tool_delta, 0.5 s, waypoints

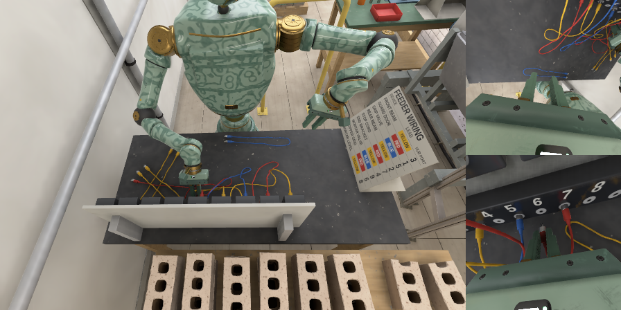R -214 886 321, 0 75 -66, -100 0 1, 13. L 228 656 499, -34 94 2, -94 -34 5, 26. Base. Camera 969, -6 86 51, 100 7 0

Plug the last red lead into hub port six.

R501500503500500500487 L500500500 B500500500
